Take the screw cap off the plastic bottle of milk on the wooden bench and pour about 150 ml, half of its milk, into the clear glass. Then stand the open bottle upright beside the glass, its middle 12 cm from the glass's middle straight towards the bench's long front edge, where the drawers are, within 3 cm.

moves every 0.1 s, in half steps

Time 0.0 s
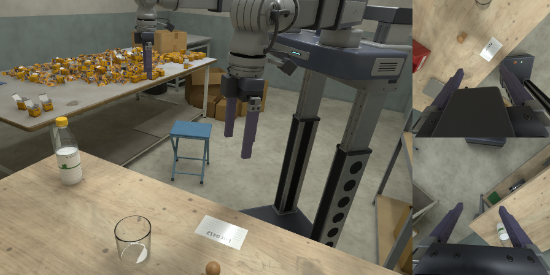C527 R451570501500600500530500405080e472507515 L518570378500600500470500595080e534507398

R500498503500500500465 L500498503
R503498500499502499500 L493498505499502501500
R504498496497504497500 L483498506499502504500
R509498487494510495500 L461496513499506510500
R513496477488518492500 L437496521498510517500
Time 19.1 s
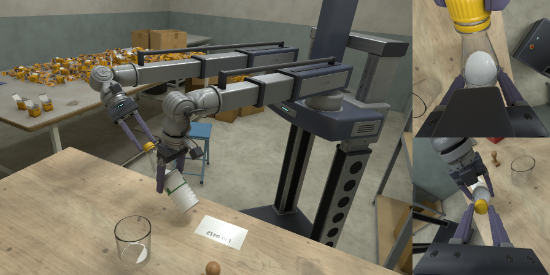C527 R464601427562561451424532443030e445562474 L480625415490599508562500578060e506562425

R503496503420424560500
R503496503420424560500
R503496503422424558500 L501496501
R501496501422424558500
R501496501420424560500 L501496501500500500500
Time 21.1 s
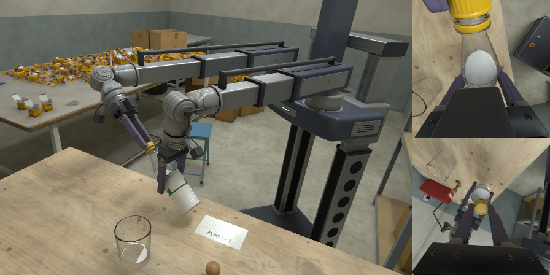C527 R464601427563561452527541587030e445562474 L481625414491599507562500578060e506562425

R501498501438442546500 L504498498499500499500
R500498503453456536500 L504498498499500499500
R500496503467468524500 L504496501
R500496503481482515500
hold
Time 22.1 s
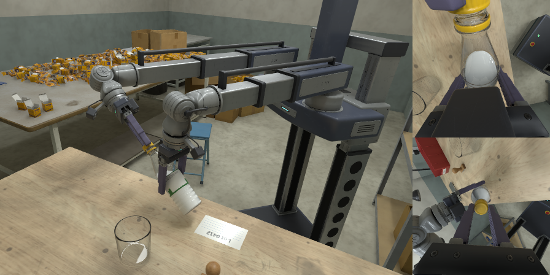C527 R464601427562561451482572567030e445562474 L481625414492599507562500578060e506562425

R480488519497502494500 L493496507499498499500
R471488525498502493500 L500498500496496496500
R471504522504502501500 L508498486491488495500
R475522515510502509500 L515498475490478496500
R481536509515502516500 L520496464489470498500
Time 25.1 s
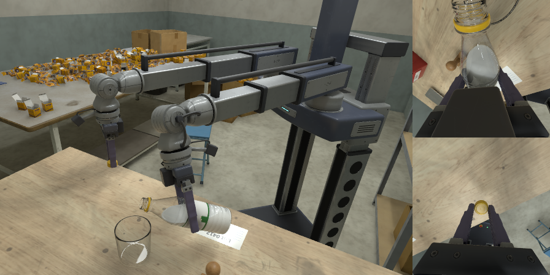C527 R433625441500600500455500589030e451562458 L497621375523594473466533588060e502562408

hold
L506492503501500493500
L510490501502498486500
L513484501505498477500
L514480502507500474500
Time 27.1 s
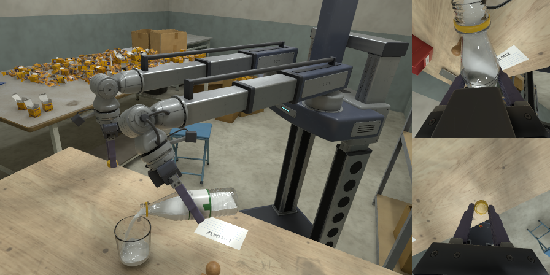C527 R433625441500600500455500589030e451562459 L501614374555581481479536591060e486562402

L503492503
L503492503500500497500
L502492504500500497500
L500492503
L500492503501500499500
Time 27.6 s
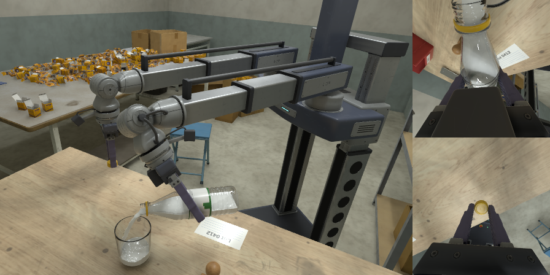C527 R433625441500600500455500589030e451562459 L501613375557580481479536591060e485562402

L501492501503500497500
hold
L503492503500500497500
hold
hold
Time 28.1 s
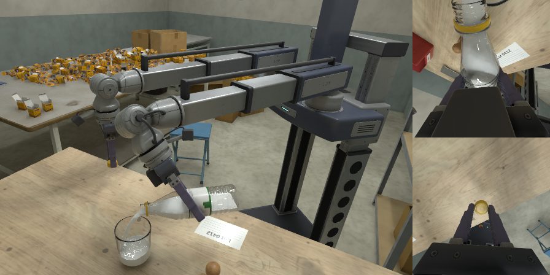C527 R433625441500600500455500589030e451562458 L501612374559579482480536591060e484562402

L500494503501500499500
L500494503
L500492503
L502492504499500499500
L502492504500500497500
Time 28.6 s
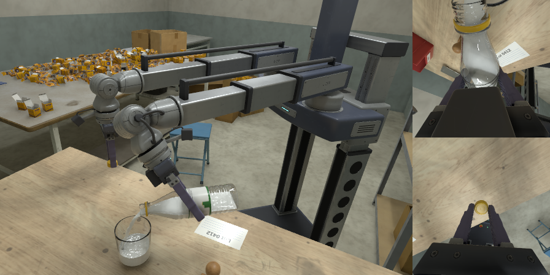C527 R433625441500600500455500589030e451562459 L501612374560578482481536591060e484562402

hold
hold
L501494501
hold
hold
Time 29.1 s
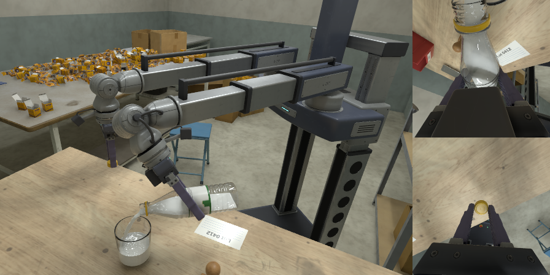C527 R433625441500600500455500589030e451562459 L501611375561577482481536591060e483562401

L500496503500500500500
hold
hold
L502500504499500504500
L500506503498500509500
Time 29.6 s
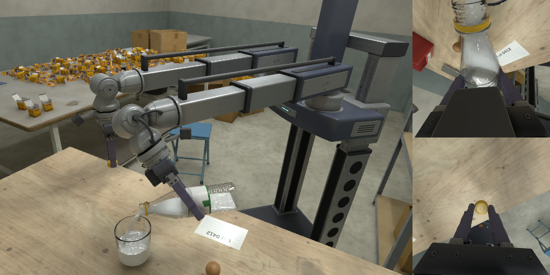C527 R433625441500600500455500589030e451562459 L501611375560578482481536591060e483562401

L500514503495500517500
L499522501494500524500
L496526502494500530500
L494526500491500533500
L492522500491500533500
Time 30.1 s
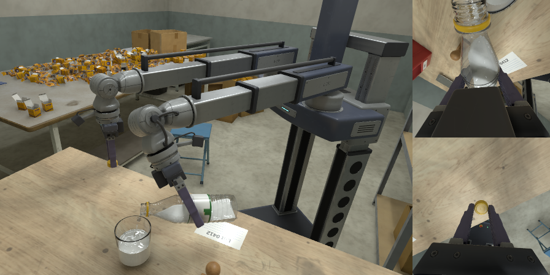C527 R433625441500600500455500589030e451562459 L500617374547586479475535590060e492562404

L492518500491500533500
L490512499494500527500
L492508500495500523500
L493502502498500514500
L497498503498500509500
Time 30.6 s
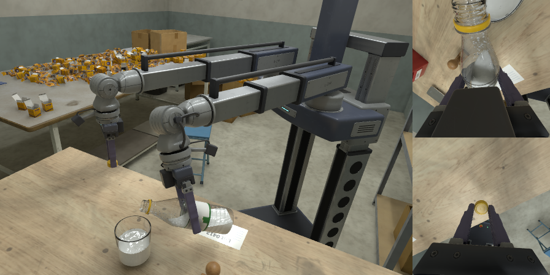C527 R433625441500600500455500589030e451562459 L498621374525593474466533588060e501562407

hold
hold
hold
hold
hold
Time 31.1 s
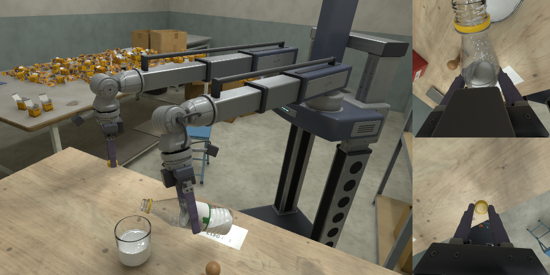C527 R433625441500600500455500589030e451562458 L498621374523594473466534588060e502562407

L500496503
hold
hold
hold
hold
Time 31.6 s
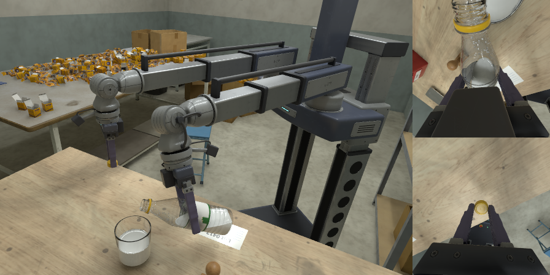C527 R433625441500600500455500589030e451562459 L497621374523594474466533588060e502562407

hold
hold
R501498501500500500508 L499498504500500503500
L495500509500502508500
L489502515499502518500
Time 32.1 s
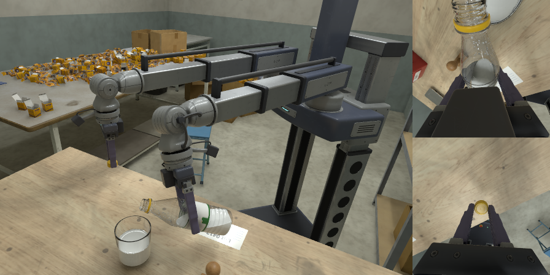C527 R433625441500600500455500589030e451562458 L497622374522594474465533588060e503562407

L484502520500502527500
L478502526499504534500
L474498528499504537500
L471492528499506540500
L471486528497506541500
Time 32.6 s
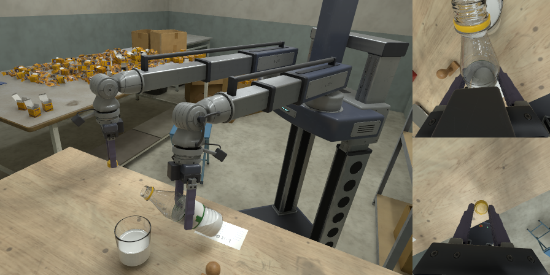C527 R433625441500600500455500589031e451562458 L491623379495596472460524589060e513562414

L471480528497506541500
L473474527497506541500
L471468525496508540500
L471462525496508540500
L471456525496508540500
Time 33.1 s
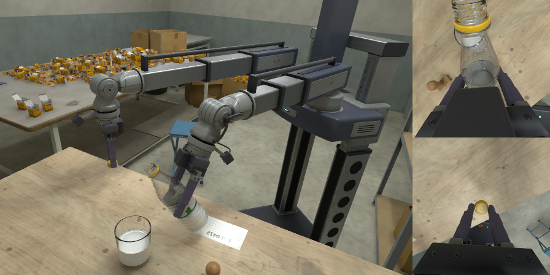C527 R433625441500600500455500589031e451562458 L484618385461587471460512591060e527562421

L471450525496508540500
L473446524495508538500
L471440522493510540500
L473436521493510540500
L474432519492508539500
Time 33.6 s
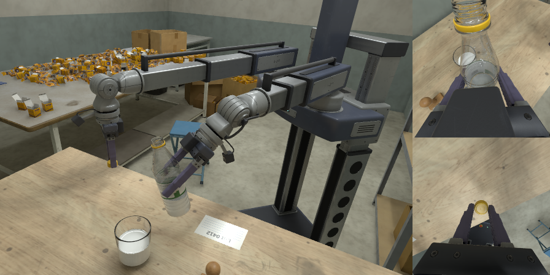C527 R433625441500600500455500589031e451562458 L477605390432568472464503593060e537562426

L479438516491506533500
L484446515494506527500
L491462510497504519500
L493474507498504511500
L496484504
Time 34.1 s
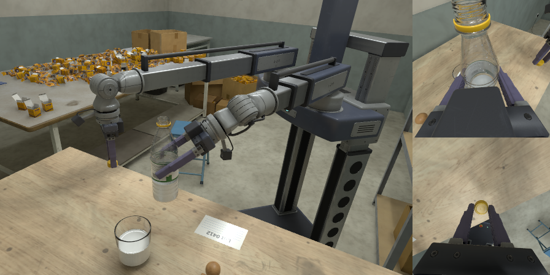C527 R433625441500600500455500589031e451562458 L474595393420552472467500594060e541562429

L499492504
L500496503500500500500
L502496504
hold
hold
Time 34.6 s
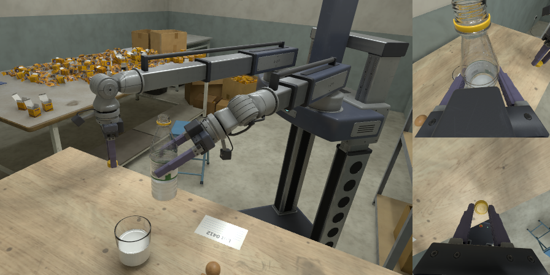C527 R433625441500600500455500589031e451562458 L473595393418551472468500595060e542562429

hold
R500506503e501510501 L500506503e500510500
R500522503e501526501 L501522501e500526500
R500542503e501540501 L501542501e499540499
R500556503e501550501 L501554501e499550499
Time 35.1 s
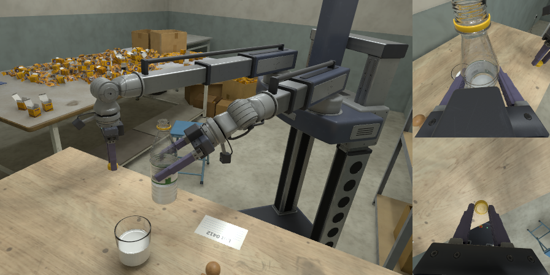C527 R433629441500600500455500589031e451566458 L473599393419551472468500595060e541566429

R501562501e501552501 L500560503e496552499
R501560501e501550501 L500556503e497550500
R501552501e501550501 L500546503e501550501
R500538503e501540501 L503530503e504540501
L503512503
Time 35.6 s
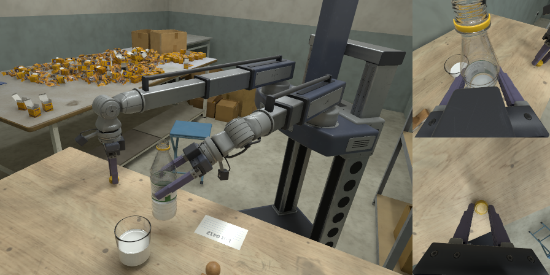C527 R433642441500600500455500589031e451579458 L473611393419551472468500595060e541579429

hold
hold
hold
hold
R501498501499500501521
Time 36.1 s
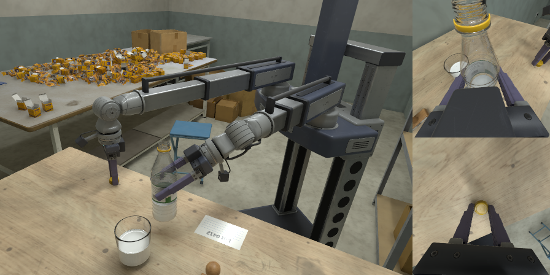C527 R433642441500600500455500589031e451579458 L473611393418551472468500595060e542579429

hold
hold
hold
R501498501497500503500
R501498501496500507500
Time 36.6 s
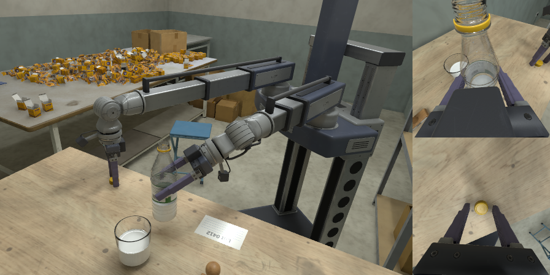C527 R433642441499600499455501589052e451579459 L473611393418551472468500595060e542579429

R502496504492500514500
R502494504488500522500
R503488506486500527500
R504484504483500533500
R506478503483500536500
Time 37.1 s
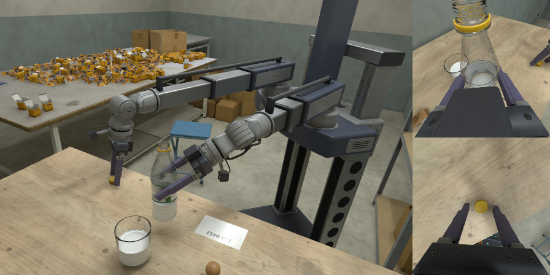C527 R433641441482598490455501589052e463579465 L473611393418551472468500595060e542579429

R507472504483500536500
R507466504483500536500
R507462507482502535500
R509456508482500535500
R510452507482500535500
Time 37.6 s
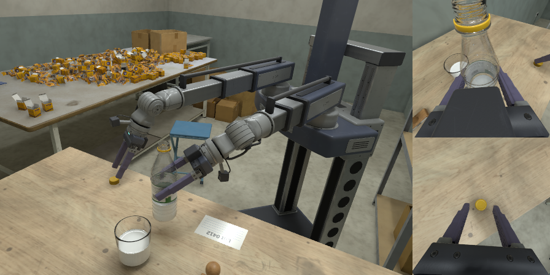C527 R435633442455586477456500590052e480579475 L473611393418551472468500595060e542579429

R513446507482500535500
R513444507482500535500
R513444509483500533500
R512448508486500527500
R510460507490500520500
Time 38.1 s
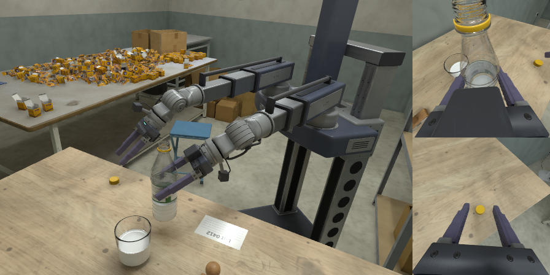C527 R437622443435569467455500589052e496579483 L473611393418551472468500595060e542579429

R506472505493500513500
R502484504496500507500
R500492503
hold
hold
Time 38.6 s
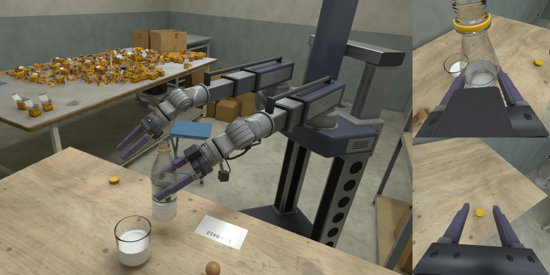C527 R438618444430562464455501589052e499579485 L473611393418551472468500595060e542579429

hold
L500498503
R501508501e501512499 L500508503e500512500
R501524501e501528499 L500524503e500528500
R500542503e500542497 L501540501e500542500
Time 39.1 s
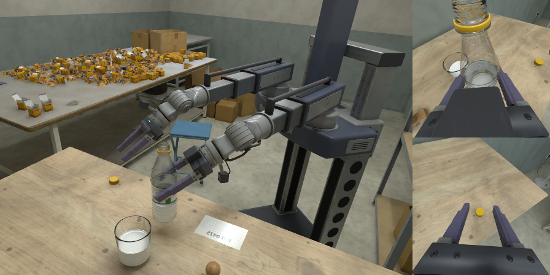C527 R438620444430562464455501589052e499581485 L473613393419551472468500595060e541581429

R499548501e499548499 L500548500e500548500
R499542501e500546500 L500542500e500546500
R501526501e501530499 L500524503e500530500
hold
R500498503
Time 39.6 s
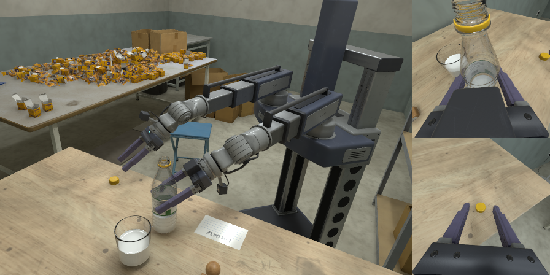C527 R438628444430562464455501589052e499590485 L473621393418550472468500595060e542590429

hold
hold
hold
L499498501500500500520
hold
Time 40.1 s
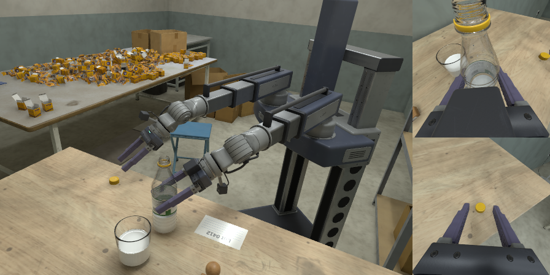C527 R438628444430562464455501589052e499589485 L473621393418551472468500595060e541589429

L501498501
L501498501
L501498501
hold
hold
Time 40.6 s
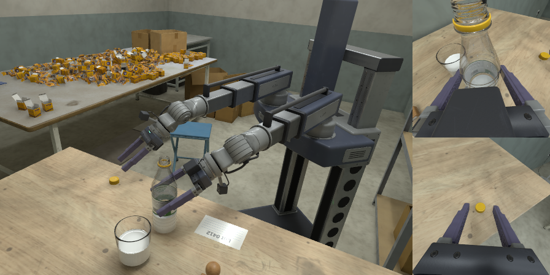C527 R438628444430562464455501589052e499589485 L473621393418551472468500595080e542589429

hold
hold
hold
L503498503
L509498505
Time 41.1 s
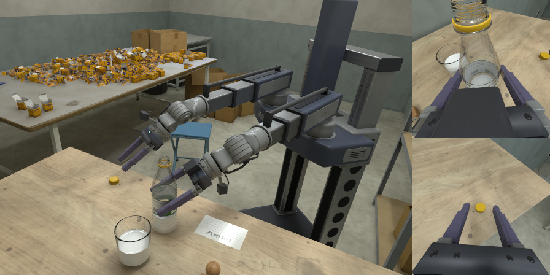C527 R438628444430562464455501589052e499589485 L473622393418551472468500595080e542589429

L522498509
L540498515
L559498522
L576498529
L583498531
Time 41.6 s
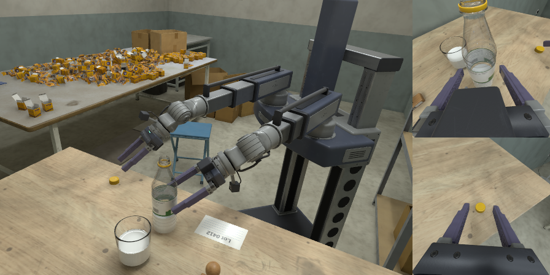C527 R438628444430562464455501589052e499589485 L482622396419551472468500595080e551589433

L581498531
L569498525
L549498518
L530498511
L513498507
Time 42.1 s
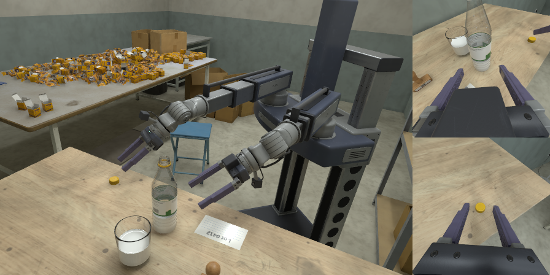C527 R438628444430562464455501589052e499589485 L499621402418551472468500595080e565589439

hold
hold
hold
hold
hold
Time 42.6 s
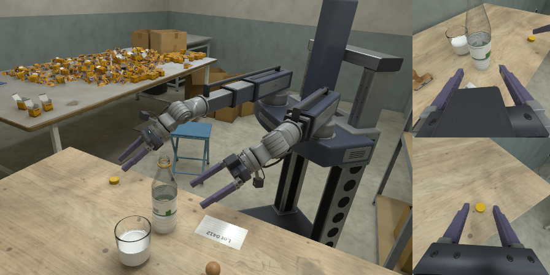C527 R438628444430562464455501589052e499589485 L499621402418551472468500595080e565589440

hold
L500498500
hold
hold
hold
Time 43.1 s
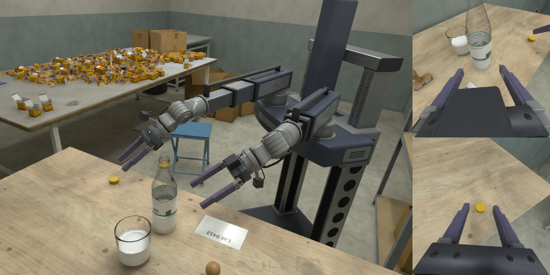C527 R438628444430562464455501589052e499589485 L499621402418551472468500595080e565589439

hold
hold
hold
hold
hold
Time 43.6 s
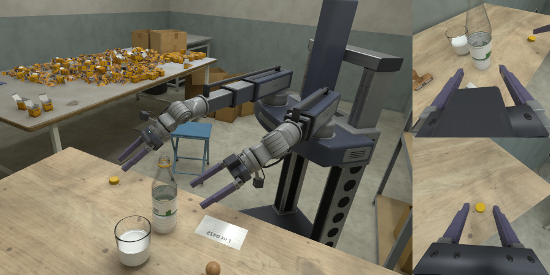C527 R438628444430562464455501589052e499589485 L499621402418551472468500595080e565589439

hold
hold
hold
hold
hold
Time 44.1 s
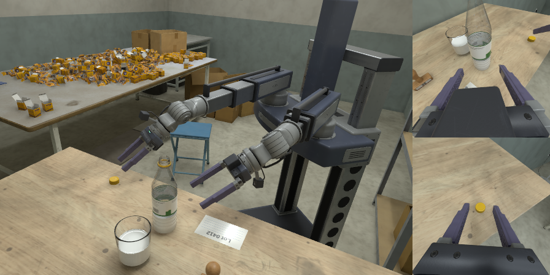C527 R438628444430562464455501589052e499589485 L499621402418551472468500595080e565589439

hold
hold
hold
hold
hold
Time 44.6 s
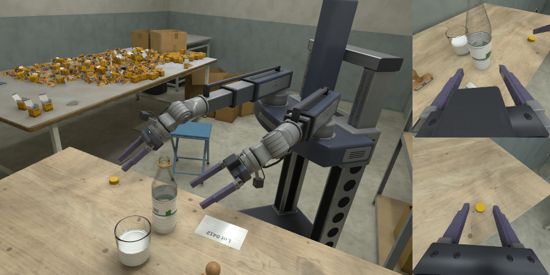C527 R438628444430562464455501589052e499589485 L499621402418551472468500595080e565589439

done
